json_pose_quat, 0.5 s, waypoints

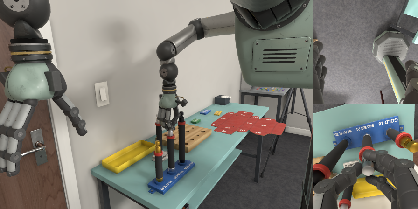R 421 -126 206, 0 -1 -100, 32 95 -1, 13, tips 0 -13 144, 23 5 144, 0 19 147, -23 5 144. L 407 420 368, 0 0 -100, 0 -100 0, 126, tips 0 76 145, 23 -74 147, 0 -74 147, -23 -74 147. Base. Camera 60 624 524, 48 -84 -26, -87 -48 -4
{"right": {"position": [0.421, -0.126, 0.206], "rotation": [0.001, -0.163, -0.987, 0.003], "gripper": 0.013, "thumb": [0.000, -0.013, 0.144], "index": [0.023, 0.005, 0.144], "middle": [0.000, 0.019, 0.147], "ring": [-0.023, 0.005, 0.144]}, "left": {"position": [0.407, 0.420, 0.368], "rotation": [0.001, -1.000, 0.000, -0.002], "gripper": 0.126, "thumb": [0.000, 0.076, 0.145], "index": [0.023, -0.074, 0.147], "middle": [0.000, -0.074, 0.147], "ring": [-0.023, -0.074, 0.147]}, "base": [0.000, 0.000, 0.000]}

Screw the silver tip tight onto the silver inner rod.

{"right": {"position": [0.419, -0.124, 0.206], "rotation": [-0.004, -0.634, -0.773, 0.004], "gripper": 0.000, "thumb": [0.000, -0.001, 0.138], "index": [0.023, 0.006, 0.144], "middle": [0.000, 0.002, 0.141]}, "left": {"rotation": [0.000, -1.000, 0.000, 0.000]}, "base": [0.000, 0.001, 0.000]}
